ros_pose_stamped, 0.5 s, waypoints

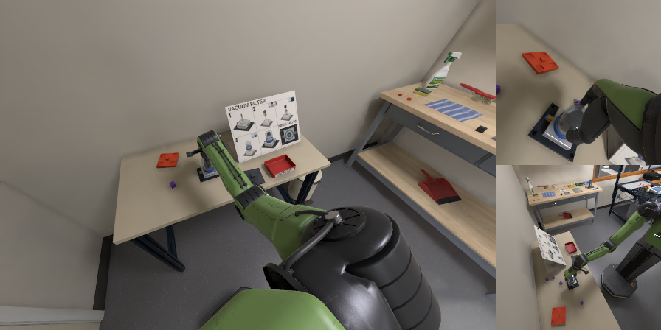R 688 -243 942, 0 0 -100, 97 -22 0, 33, tips 16 13 124, 14 78 126, 6 44 70, -10 41 62. Head -38 48. Camera 112 -49 1544, 53 -41 -74, -62 -79 0
pose: {position: {x: 0.6879, y: -0.2428, z: 0.9421}, orientation: {x: 0.782, y: 0.623, z: 0.001, w: 0.000}}
gripper: {position: 0.0332}
thumb: {thumb_x: 0.0163, thumb_y: 0.0131, thumb_z: 0.1241}
index: {index_x: 0.0136, index_y: 0.0782, index_z: 0.1256}
middle: {middle_x: 0.0062, middle_y: 0.0444, middle_z: 0.0698}
ring: {ring_x: -0.0098, ring_y: 0.0414, ring_z: 0.0625}
head: {pan: -0.664, tilt: 0.838}

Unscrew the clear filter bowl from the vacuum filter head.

pose: {position: {x: 0.6882, y: -0.2422, z: 0.9422}, orientation: {x: 0.782, y: 0.623, z: 0.001, w: 0.001}}
gripper: {position: 0.0158}
thumb: {thumb_x: 0.0055, thumb_y: 0.0368, thumb_z: 0.1214}
index: {index_x: 0.0226, index_y: 0.0560, index_z: 0.1207}
middle: {middle_x: 0.0063, middle_y: 0.0444, middle_z: 0.0692}
ring: {ring_x: -0.0098, ring_y: 0.0414, ring_z: 0.0626}
head: {pan: -0.661, tilt: 0.838}
